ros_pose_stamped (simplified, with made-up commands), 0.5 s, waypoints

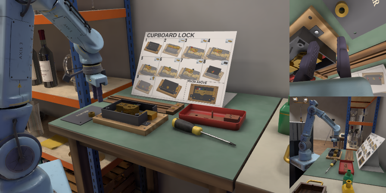R 347 227 80, 1 0 -100, -10 100 0, 32. Base. Camera 124 -684 375, 40 86 -32, 90 -44 -7
pose: {position: {x: 0.3473, y: 0.2267, z: 0.0802}, orientation: {x: -0.049, y: 0.999, z: -0.001, w: 0.003}}
gripper: {position: 0.0325}
base: {forward: 0.0000, left: 0.0000, turn_left: 0.000}

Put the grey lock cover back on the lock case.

pose: {position: {x: 0.3165, y: 0.2496, z: 0.0531}, orientation: {x: -0.250, y: 0.968, z: 0.000, w: 0.001}}
base: {forward: 0.0001, left: 0.0000, turn_left: 0.000}
